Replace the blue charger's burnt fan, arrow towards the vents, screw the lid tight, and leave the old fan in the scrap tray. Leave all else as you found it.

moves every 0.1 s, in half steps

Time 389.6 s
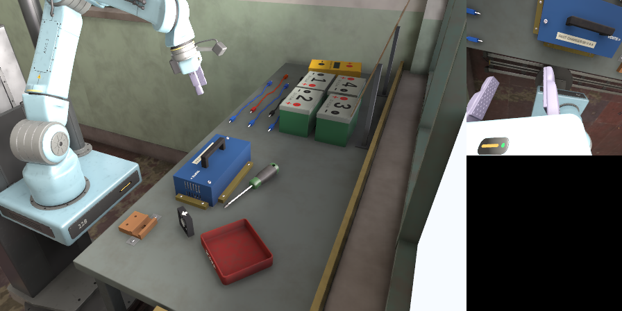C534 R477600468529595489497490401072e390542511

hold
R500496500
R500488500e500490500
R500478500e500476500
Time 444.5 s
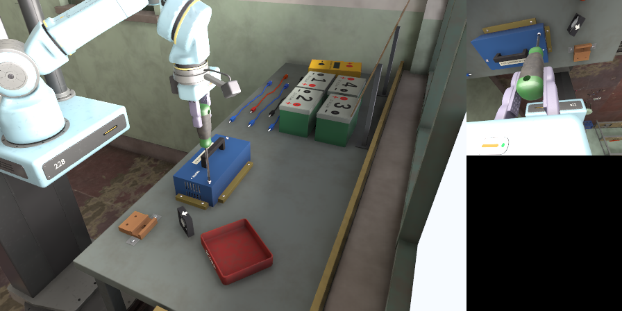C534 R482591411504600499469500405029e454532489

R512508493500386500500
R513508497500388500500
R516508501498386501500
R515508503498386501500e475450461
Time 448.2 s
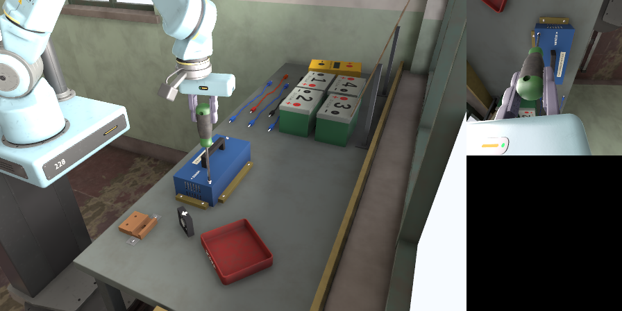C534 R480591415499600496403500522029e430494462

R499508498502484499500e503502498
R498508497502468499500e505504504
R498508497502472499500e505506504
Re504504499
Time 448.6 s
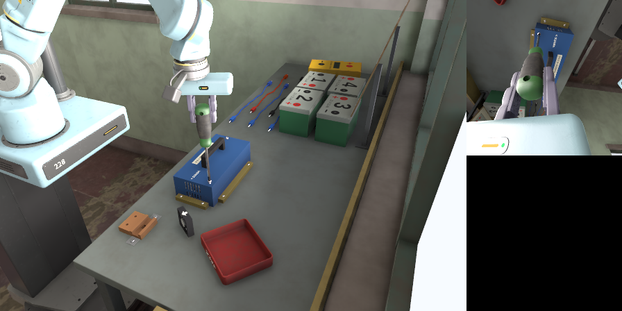C534 R480591415501600496400501508029e430494463

R500508500501494502500
hold
R500508500501496502500
R502508506500524503500e521520530
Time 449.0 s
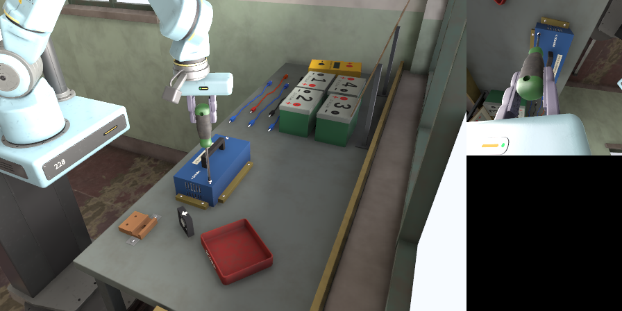C534 R480591415500600497401501510029e430494462

R506508511500560503500e538540565
R507508512500582503500e539546566
R506508511500582500500e532538548
R498508501502520499500
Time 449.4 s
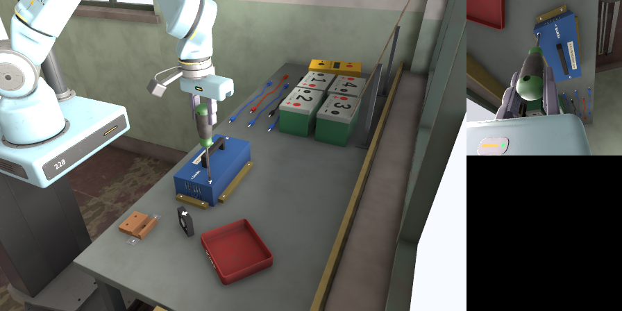C534 R481591416498600497418500557029e436502474

R494508495500440500500
R494508489501398502500
R496508485501390502500
R500508490501422502500
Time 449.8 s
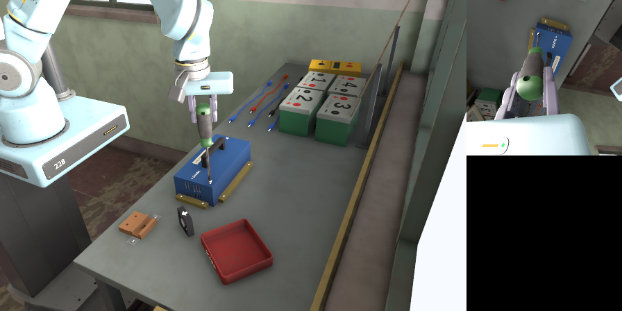C534 R480591414501600496400500492029e432496466

R499508496501468502500
R500508500501492502500
R500508500
hold
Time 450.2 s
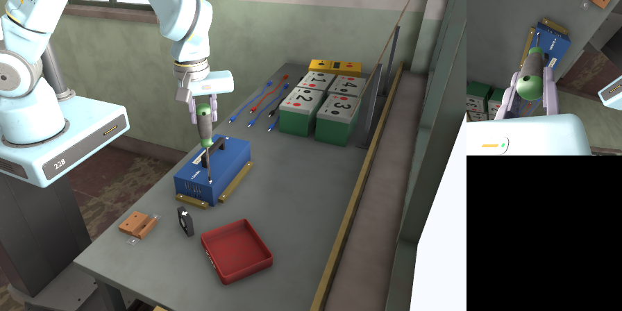C534 R480591414501600496401500485029e431495464

hold
R500498500
R497484502500502500500
R498472501500518500500
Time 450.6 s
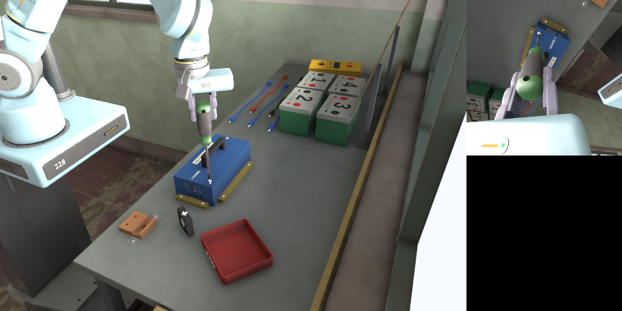C534 R480589414501600497401500487029e431495465

R499468506500542500500
R503468510500572500500
R505464516500596500500
R508468524500608500500
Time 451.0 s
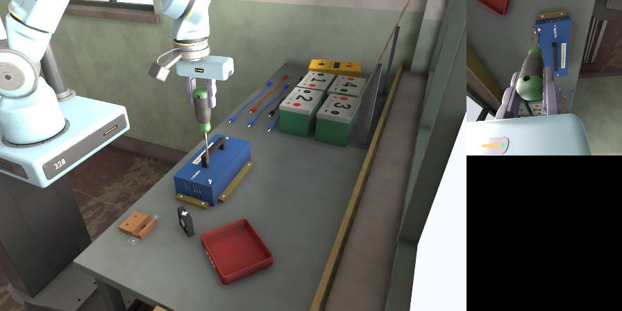C534 R480581417499600497411501546029e431496472

R519480534500614503500
R523492543500612503500
R521498547500614500500
R523500546500614500500
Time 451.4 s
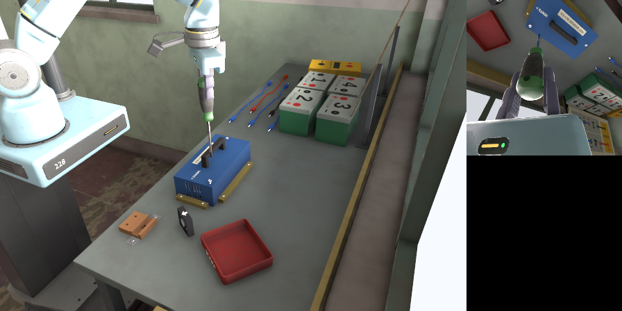C534 R485579426497600499477500597029e436505487

R523500543500614500500
R523502540500614500500
R521502537500612500500
R522502531501612502500
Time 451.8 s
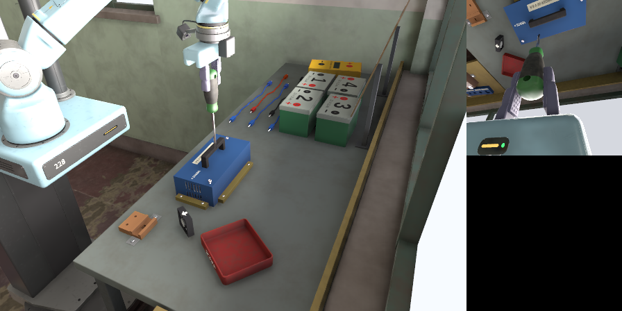C534 R490579435497600501559500581029e442519499

R519502531501612502500
R515500532500612500500
R511500530500612500500e520574532
R509502528500614500500
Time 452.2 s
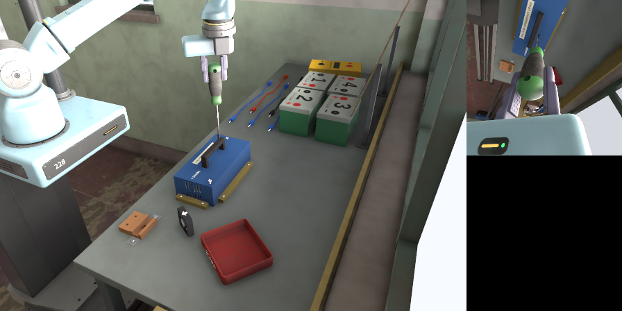C534 R493579441499600503598500519029e447534507

R506502528500614500500
R503500530500614500500
R498500530502614499500
R495502529502610499500e506570521
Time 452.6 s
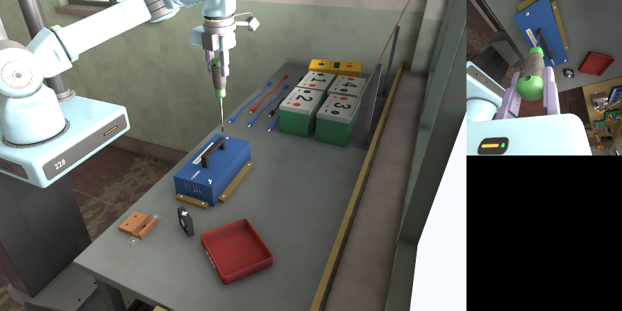C534 R493579448503600502570500429029e449550513

R494500535500610500500
R497502532501600502500e495538519
R495502532500590500500e486514524
R492504529500586500500e479502529
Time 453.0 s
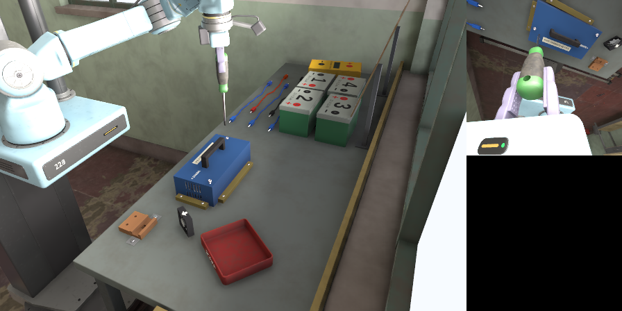C534 R492580456503600500505500400029e447559518

R493512523500582500500e481500525
R494520518500582500500e483500521
R493522513500580500500e485504519
R493526511500578500500e487500515
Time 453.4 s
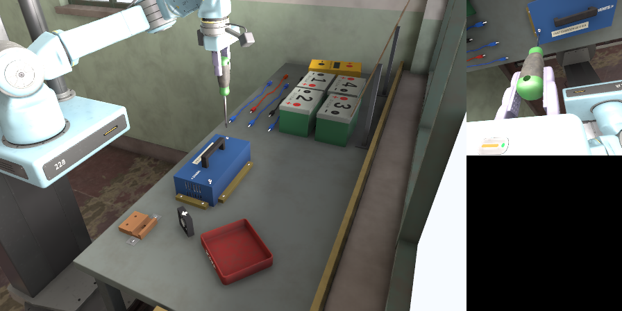C534 R491584459503600498445500416029e444560522

R493530508500580500500e487500515
R495528506500574500500e488502514
R495524509499564498500e488504514
R496518505500548500500e493502508
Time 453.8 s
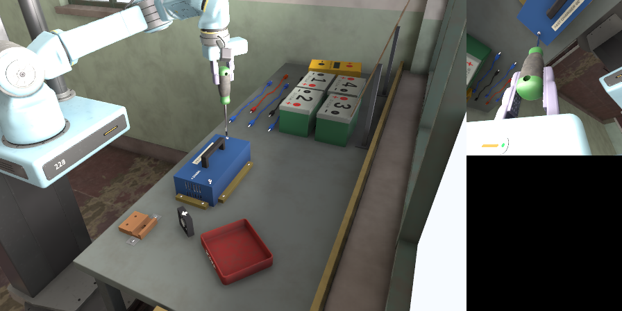C534 R489590461502600497413500451029e441560526

R500508503500524500500e498498501
hold
hold
hold
R498502501
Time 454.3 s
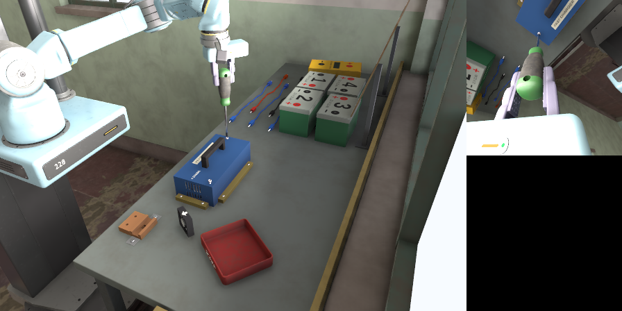C534 R489591461501600497408500460029e440560526

R498506504
R500514503e495502506
R500518500e497496502
R500518500e498498501
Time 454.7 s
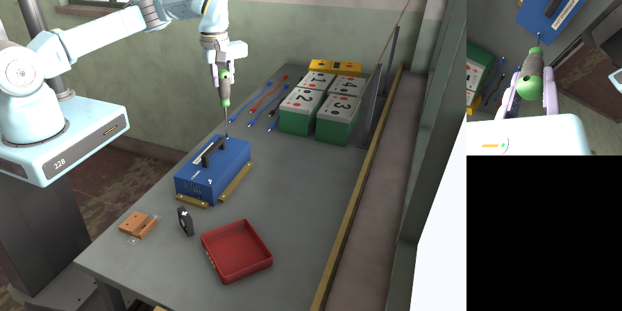C534 R489592462502600496408500460029e440560527

R500518500501494502500e497498502
R503516498500460503500e490454497
R505516494500432503500e484412489
R505518494502450503500e490432487
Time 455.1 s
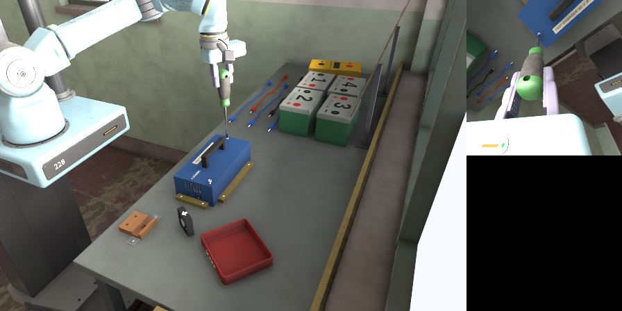C534 R490592461504600496422500438029e437549527

R502518499502480503500e498474491
hold
hold
R505514494502454503500
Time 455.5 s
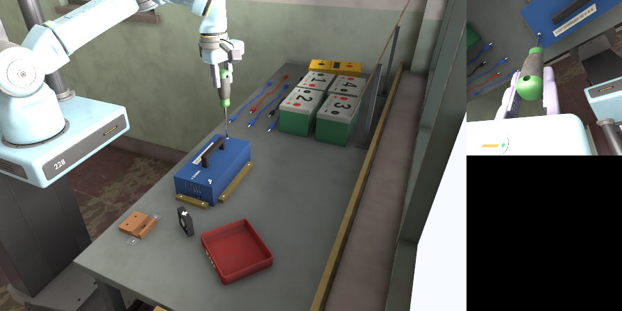C534 R490592460504600497427500431029e436545526

R509512488502408503500
R514510492501394504500
R512510493500394503500
R514510495500392503500
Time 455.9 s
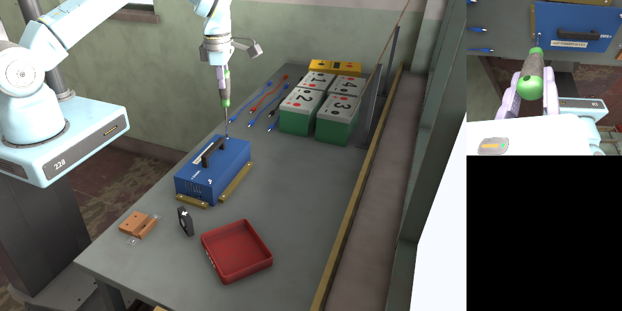C534 R492592459504600499482500402029e435532519

R512510499498396501500
R507510499498438501500
R502510499498476501500
hold
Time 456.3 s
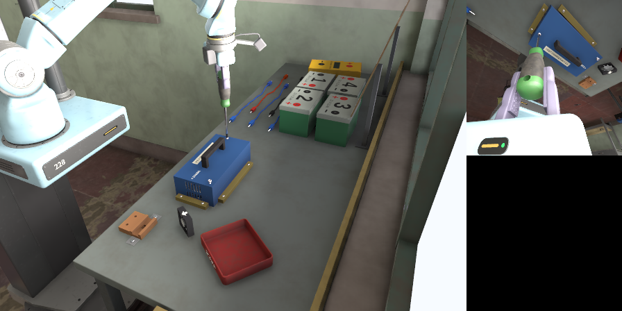C534 R494592459504600502540500408029e435524514

hold
R499498498
R498486497498508501500
R493484498498544501500
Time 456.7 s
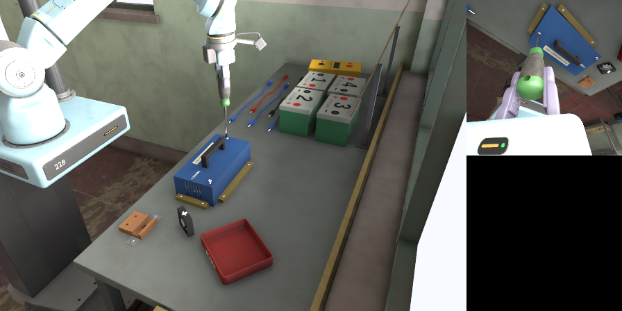C534 R494591458504600502538500408029e434524514

R491494502498582501500
R487502503500600500500e507554532
R488500504500604500500e508556529
R491498505500604500500e509560528
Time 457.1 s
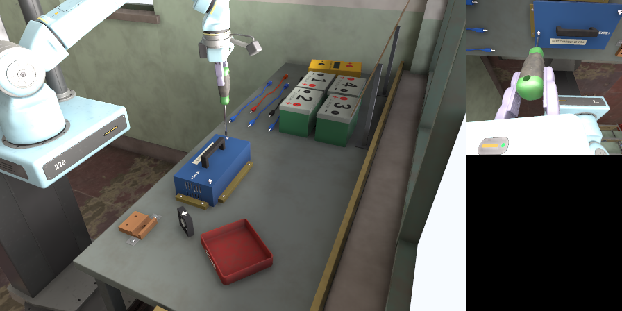C534 R491590459503600499470500405029e435534521

R492502509500602500500
R492502509500602500500
R493500511500594500500
R498502507500560500500
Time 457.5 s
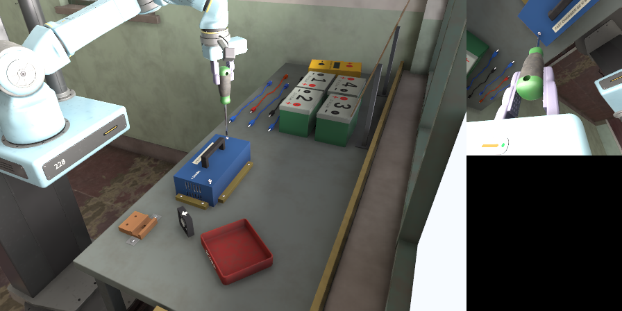C534 R490590461502600497412500452029e437548526

hold
R500500500
hold
R500502500500500500500
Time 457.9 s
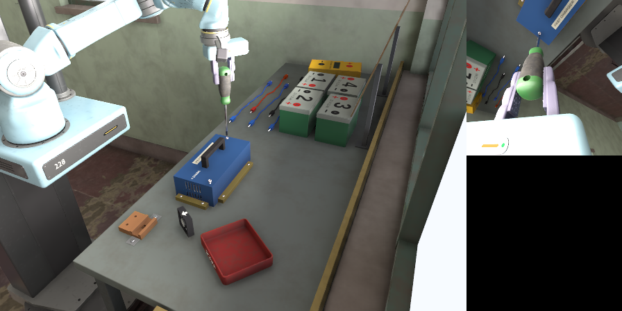C534 R490590461502600497408500460029e438550526

R499512498
R499520498
R500516500
hold
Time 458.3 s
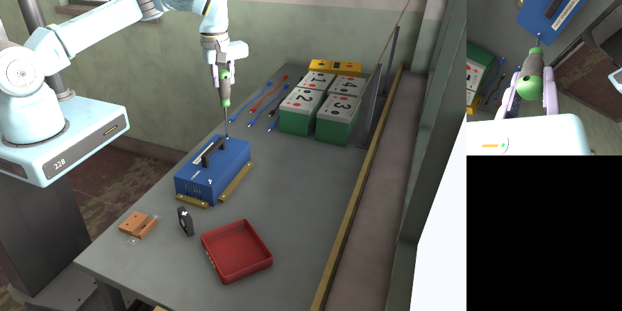C534 R489592461502600497408501460029e438552526

hold
R504508495498450501500
R506508488498400501500
R508508484501382502500
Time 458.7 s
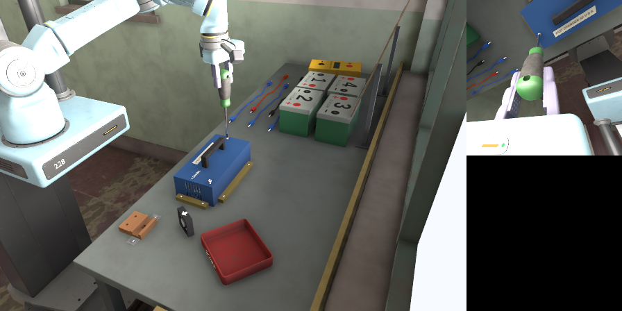C534 R490592460504600498437501422029e437546525

R511508484501382502500
R514508489500382503500
R515508493497380502500
R516508495497380502500e492434458
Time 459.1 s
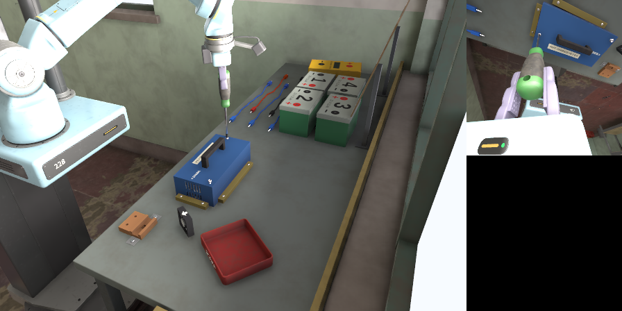C534 R493592458504600502521501402029e436530517

R513508500496378501500
R514508502496380501500
R514508505496382501500
R513506507496378501500
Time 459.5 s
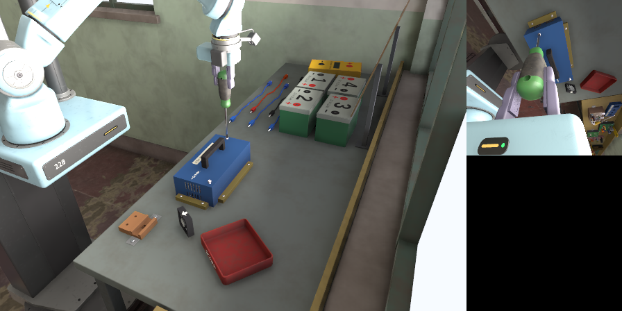C534 R496592460501600505590501456029e435517507

R507506509496378498500e493456455
R506506511496382498500e491458456
R503506510496382498500
R500506513496378498500
